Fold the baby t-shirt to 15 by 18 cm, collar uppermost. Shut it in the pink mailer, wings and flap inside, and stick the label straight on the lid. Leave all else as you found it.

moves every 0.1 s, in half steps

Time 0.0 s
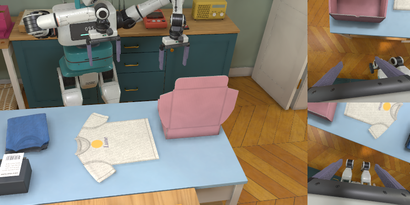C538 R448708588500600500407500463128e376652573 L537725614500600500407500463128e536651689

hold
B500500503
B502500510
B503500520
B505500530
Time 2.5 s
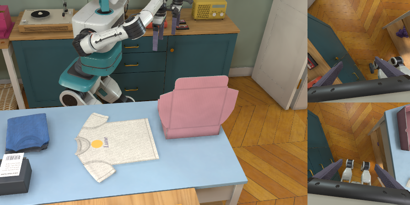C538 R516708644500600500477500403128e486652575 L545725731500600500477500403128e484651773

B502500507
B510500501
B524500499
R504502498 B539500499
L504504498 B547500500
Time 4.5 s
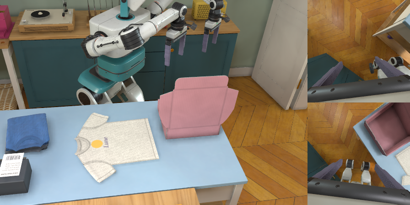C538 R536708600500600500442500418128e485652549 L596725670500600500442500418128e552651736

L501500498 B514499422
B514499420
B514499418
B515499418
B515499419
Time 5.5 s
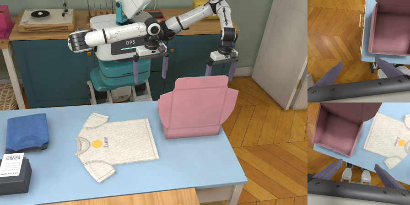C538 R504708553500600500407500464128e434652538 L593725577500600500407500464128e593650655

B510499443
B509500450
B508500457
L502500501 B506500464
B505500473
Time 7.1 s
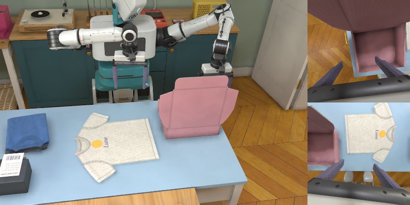C538 R482709539500600500400500500116e408653542 L580725549500600500401500483128e596651622

R456508474500534500500
R456508474500534500494
R456508474500534500500
R456510474500534500494
R456510474500532500500e464500508
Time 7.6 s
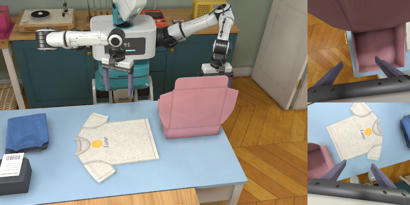C538 R470712532501600500405501532099e396655542 L580725549500600500401500483128e596651622

R457508476502532501494
R457508476502534501500
R456510474500534500494
R455510476499534502500
R455508476499534502494
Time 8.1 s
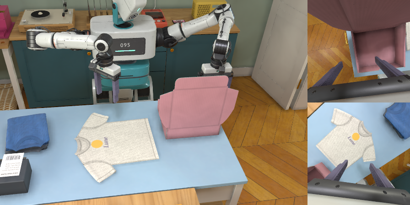C538 R458714525500600500420500560087e386656545 L580725549500600500401500483128e596651622

R456508474500532500500
R456510474500532500494
R456510474500534500500
R456508474500534500494e472500513
R456508474500534500500
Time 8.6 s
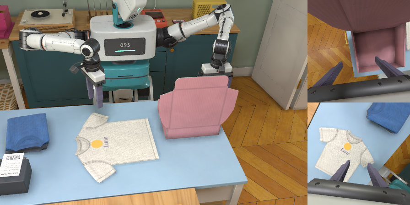C538 R446717518501600500443500582069e377658548 L580725549500600500401500483128e596651622

R457508476499534502495
R456510474499532502500
R456510474500532500494
R456510474500534500500
R459508477500532500500
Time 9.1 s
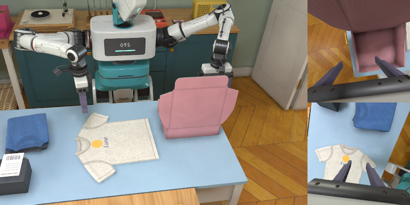C538 R434719511501600500472500596058e370660551 L580725549500600500401500483128e596651622

R475504486500518500500
hold
hold
R500500500499500502500
R500500500
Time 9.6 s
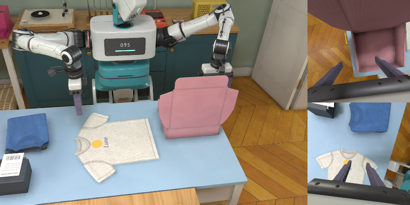C538 R430720510500600500480500598058e368661551 L580725549500600500401500483128e596651622

hold
hold
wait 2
L502500501
L505498504499498502500
L508496507
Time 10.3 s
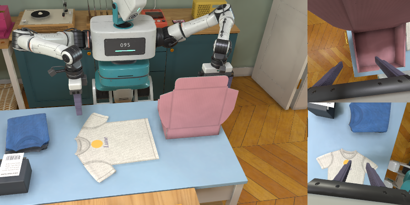C538 R430720510500600499480501598058e368661551 L581725550499600499402499482128e596651623

L510494506497498503500
L513494509497496503500e504504520
L515494513496496505500e503504524
L515494513496496507500e507512528
L514494515496494507500e510518528
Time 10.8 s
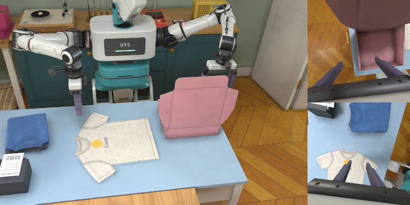C538 R430720510500600499480501598058e368661551 L585723553494600496402494479128e598654629

L515494516496494507500e510520531
L514496518495496509500e511524533
L510498516494498510500e511528533
L505500515494498513500e510532531
L504502514492498515500e510538531
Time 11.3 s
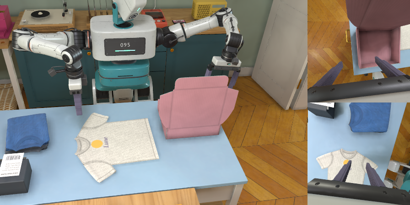C538 R430720510500600500480501598058e368661551 L587722557484598490405482476128e601661638

L499504510492500515500e512542526
L492506509491504516500e511546521
L485506505493506517500e511550515
L479506500491508519500e510552506
L471506493490510518500e510554501
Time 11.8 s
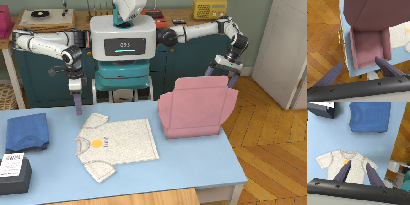C538 R430720510500600499480501598058e368661551 L584724558467593483408464483128e604675643

L464506490490514518500e509556492
L457504486490518518500e510554480
L448500481490522518500
Re500500500 L440496474488524516500e506554463
L433492470485528517500e504546453
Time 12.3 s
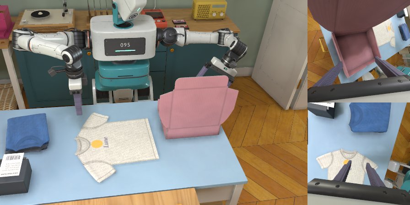C538 R430720510500600499480501598058e368661551 L570724553449584482414449505128e606690638

L426484466484532515500e501542445
L418482465485534514500e499532435
L413478463485536511500e495520427
L408472465485538508500e491512420
L405468469485540505500e486500416
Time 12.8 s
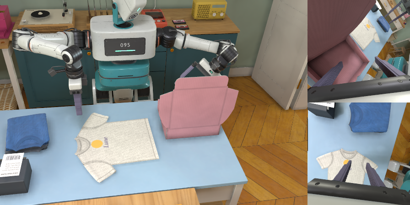C538 R430720510500600499480501598058e368661551 L546718543436576491428444541128e605698618

L404468476485540502500e484488422
L407466482484540500500e481476425
L411466489486540495500e477466426
L416468493485538490500e471458427
Re500494500 L422470498485536487500e467448434
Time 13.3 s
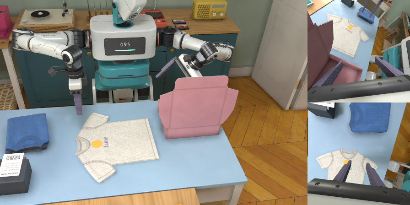C538 R430720510500600499480501598058e368661551 L522709540439579505447455572128e598690596

L431476503486534485500e467442444
L439478505488532484500e464436453
L445480508487530481500e460432457
L452484509487528478500e456432462
L462488507489524477500e457430473
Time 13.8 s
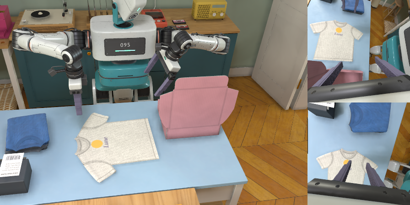C538 R430720510500600499480501598058e368661552 L506704542458590510464473589128e588673583

L471490506489520477500e458430481
L476490506489518477500e460434488
L483492504491516476500e458436493
L490494502493514478500e460440500
L493494502492510479500e462444504
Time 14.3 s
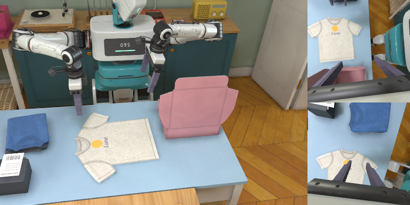C538 R430720510500600499480501598058e368661551 L501702543480598507475488596128e576655580

L497494500492508479500e466452505
L500494500492508482500e468458506
L501496498495506485500e474464509
L503496500495504488500e476468509
L503494500496502489500
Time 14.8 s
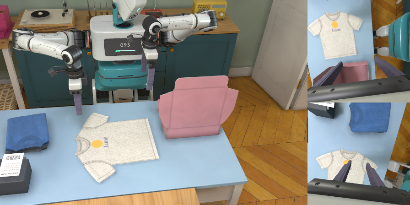C538 R430720510500600499480501598058e368661552 L502700543495600502479497598128e568643582

L503496500497502492500e483480507
L503498497498502493500
L500498500498502496500
hold
hold
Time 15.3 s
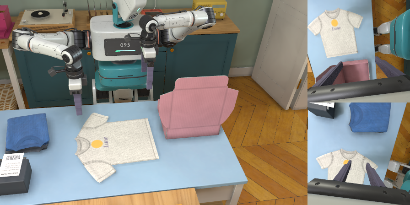C538 R430720510500600499480501598058e368661552 L502700543500600500480500598128e565640583

R502518501500500500497 L500532484500500500481
R502536501 L499562467500500500462e497520479
R501544498 L499576462
R502542501502502501500 L498574463500500500460
R503542503 L499574465
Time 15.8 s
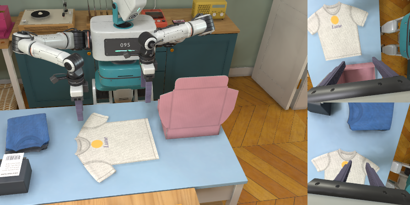C538 R431729510499600500481500598055e368664550 L501717534500600501480499598097e564646577

R502544501500500500496 L501574463497500500460e494530473
R500544500 L498574463497500500463e490528475
R499542502 L498572466e488532474
R502544501 L501570474e496532478
R502546501 L503566487e499528483
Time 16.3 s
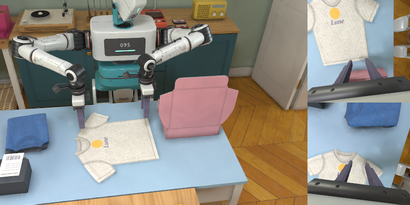C538 R431742510500600500481500598051e367669549 L501737526500600500480500598051e562655570

R499546502 L502566494e500528484
R499548502 L502566494e499528486
R500548500 L502566491e498530485
R502544501 L504562493e496528486
R500526500 L501538496
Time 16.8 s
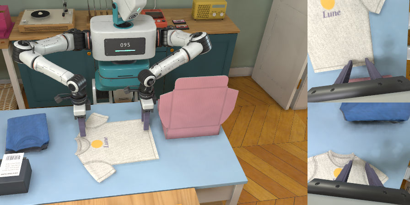C538 R431754511499600500481500598051e367673548 L502754524500600500480500598051e561663565

hold
hold
hold
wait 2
R500502500 L500502500
R500504500 L500504500
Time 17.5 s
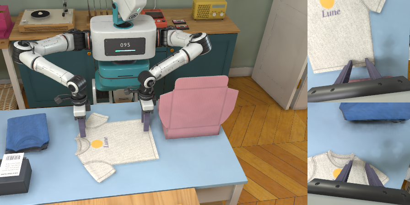C538 R431755511500600500481500598051e367674548 L502755524500600500480500598051e561663565

R500506500 L502506501
R500506500 L500506500
R500506500 L500506500
R500508500 L500506500500502500500
R500508500 L500506500
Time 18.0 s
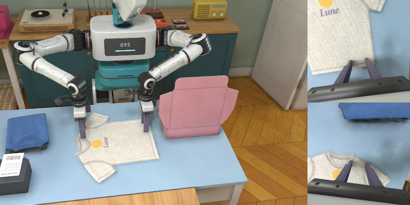C538 R431756510500600500481500598051e367675547 L502756524500600500481500598051e561664565

R500506500 L500506500
R500506500 L500506500
R500508500 L500508500
R500510500 L500510500
R500500500 L500500500
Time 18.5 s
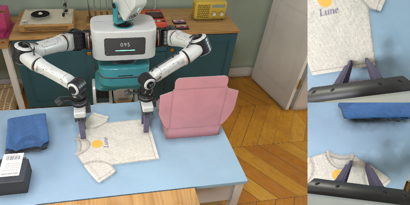C538 R431757510500600500481500598051e367675547 L502757524500600499481501598051e561665564

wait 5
R500502500 L500502500
R502504501
R502506501 L500504500
L500506500
R500506500
R500508500
hold
hold
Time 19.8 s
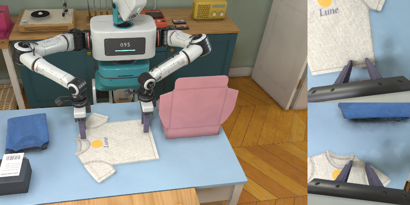C538 R431757510500600500481500598051e367675547 L502757524500600499481501598051e561665565

R500506500501500498495 L500506500500500500495
hold
R500508500
hold
hold
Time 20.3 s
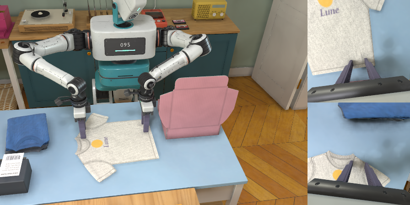C538 R431757510500600500481500598046e367675547 L502757524500600499481501598046e561665565

hold
R499506502502500501494 L500506500500500500495
hold
R499508502
hold
R499508502502500501495 L500504500501500498494
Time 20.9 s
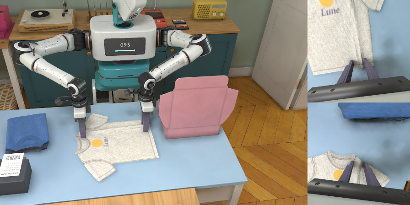C538 R431757510500600500481500598040e367675547 L502757524500600499481501598041e561665565

hold
L500506500
hold
R499506502503500500495 L500506500500500500495
hold
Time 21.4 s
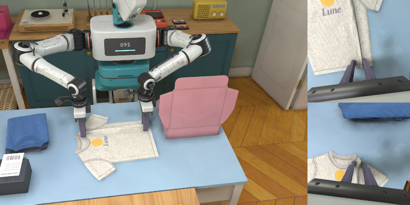C538 R431757510500600500481500598031e367675547 L502757524500600500481500598031e561665564

R499508502
R499508502500500500500
R499508502500500500494 L501506498502500501495
hold
L502506501500500500500
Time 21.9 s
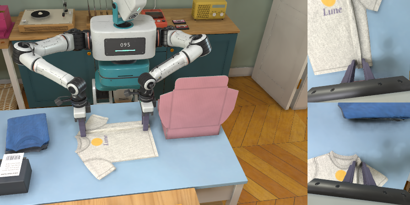C538 R431757510500600499481501598025e367675547 L502757524500600500481500598026e561665564

hold
R500508500502500501495 L501506498500500500494
hold
hold
R499506502
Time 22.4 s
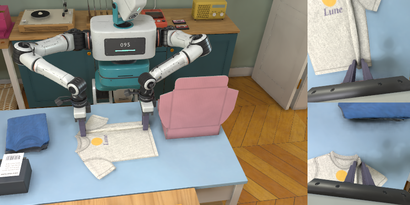C538 R431757510500600500481500598020e367675547 L502757524500600500481500598020e561665565

R499508502502500501495 L500506500501500498495
hold
hold
L502508501
R500508500501500498495 L502508501500500500495
L502506501
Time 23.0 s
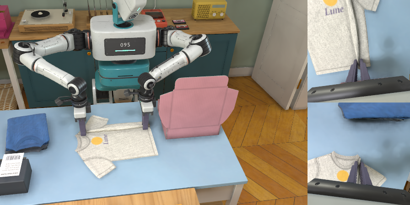C538 R431757510500600500481500598011e367675547 L502757524500600500481500598010e561665564

R499508502
hold
R499508502502500501497 L500508500500500500497
R499508502502500501497
R499508502502500501497 L501506498
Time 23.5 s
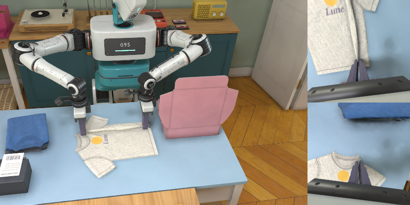C538 R431757510500600500481500598007e367675547 L502757524500600499481501598006e561665565

hold
hold
hold
hold
hold
hold
hold
hold
hold
hold
hold
hold
hold
hold
hold
hold
hold
hold
hold
hold
L500504500
L500506500
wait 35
R499496502 L500492500
R499482502 L500478500503498500500
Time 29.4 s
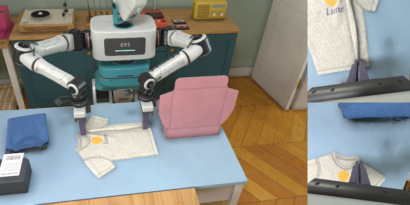C538 R431757511500600500481500598004e367675547 L502756524500600500481500598006e561665565

R499470502 L500470500
R499466502 L500466500
R495460503 L495460503498500499500
R489452506498500499500 L491452508
R488448508496500499500 L488448511497500500500e497466513
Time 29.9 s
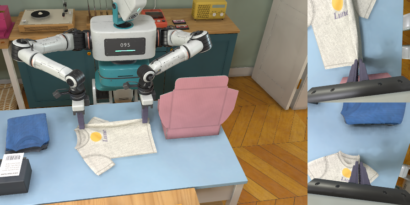C538 R430746511500600500481500598004e365672550 L501746525501600500480500598006e561661566

R488450511 L487448512496500499500
R488450511497498500500 L488450511496498499500
R488450508497498500500 L488450511
R489448509497500500500 L488450511498500499500
R488448511497500500500 L486450509496500499500
